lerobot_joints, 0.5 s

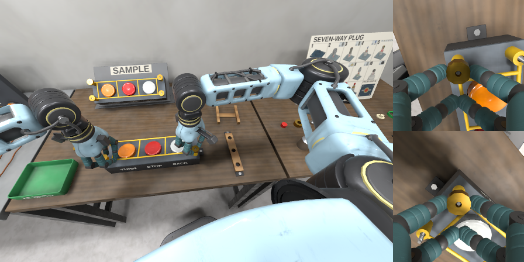R joints 87 46 -88 126 88 -91 -36, 365 -121 94, 0 0 -100, -43 90 0, 19, tips 19 -17 131, 19 18 131, -19 6 127, -19 -6 127. L joints 96 45 -98 112 -88 85 40, 431 141 94, 0 -1 -100, 89 -45 0, 19, tips 19 17 130, 19 -18 131, -19 -6 128, -19 6 128. Torso joints 686. Base. Camera 121 -31 528, 54 -24 -80, -41 -91 0
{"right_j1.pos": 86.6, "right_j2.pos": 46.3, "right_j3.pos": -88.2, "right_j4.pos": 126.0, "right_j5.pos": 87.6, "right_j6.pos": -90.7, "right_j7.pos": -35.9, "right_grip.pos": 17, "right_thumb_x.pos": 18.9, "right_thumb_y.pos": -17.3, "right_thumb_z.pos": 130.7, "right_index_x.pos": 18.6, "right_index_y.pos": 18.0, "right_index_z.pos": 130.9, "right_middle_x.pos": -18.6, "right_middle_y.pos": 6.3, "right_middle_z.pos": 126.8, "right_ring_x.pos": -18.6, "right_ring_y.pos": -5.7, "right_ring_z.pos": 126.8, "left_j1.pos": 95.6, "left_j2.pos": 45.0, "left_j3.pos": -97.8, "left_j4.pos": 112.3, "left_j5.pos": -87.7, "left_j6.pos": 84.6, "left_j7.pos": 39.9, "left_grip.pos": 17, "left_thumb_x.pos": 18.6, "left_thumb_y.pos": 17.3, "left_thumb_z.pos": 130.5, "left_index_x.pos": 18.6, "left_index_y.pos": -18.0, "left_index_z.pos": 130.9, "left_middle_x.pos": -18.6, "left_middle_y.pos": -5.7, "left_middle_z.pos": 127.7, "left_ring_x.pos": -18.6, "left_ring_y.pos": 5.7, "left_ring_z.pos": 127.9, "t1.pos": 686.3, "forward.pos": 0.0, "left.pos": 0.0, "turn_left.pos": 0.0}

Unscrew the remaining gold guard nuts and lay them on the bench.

{"right_j1.pos": 87.1, "right_j2.pos": 45.2, "right_j3.pos": -89.1, "right_j4.pos": 129.9, "right_j5.pos": 87.6, "right_j6.pos": -90.4, "right_j7.pos": -110.3, "right_grip.pos": 4, "right_thumb_x.pos": 18.8, "right_thumb_y.pos": -4.4, "right_thumb_z.pos": 125.7, "right_index_x.pos": 19.6, "right_index_y.pos": -1.1, "right_index_z.pos": 122.9, "right_middle_x.pos": -18.6, "right_middle_y.pos": -0.1, "right_middle_z.pos": 123.5, "right_ring_x.pos": -18.6, "right_ring_y.pos": 1.2, "right_ring_z.pos": 123.1, "left_j1.pos": 96.1, "left_j2.pos": 43.4, "left_j3.pos": -98.7, "left_j4.pos": 107.0, "left_j5.pos": -87.2, "left_j6.pos": 84.0, "left_j7.pos": 115.5, "left_grip.pos": 4, "left_thumb_x.pos": 18.8, "left_thumb_y.pos": 5.0, "left_thumb_z.pos": 125.9, "left_index_x.pos": 18.6, "left_index_y.pos": 1.5, "left_index_z.pos": 123.2, "left_middle_x.pos": -18.6, "left_middle_y.pos": 4.6, "left_middle_z.pos": 122.7, "left_ring_x.pos": -18.6, "left_ring_y.pos": -4.6, "left_ring_z.pos": 122.9, "t1.pos": 688.1, "forward.pos": -0.1, "left.pos": 0.0, "turn_left.pos": 0.0}
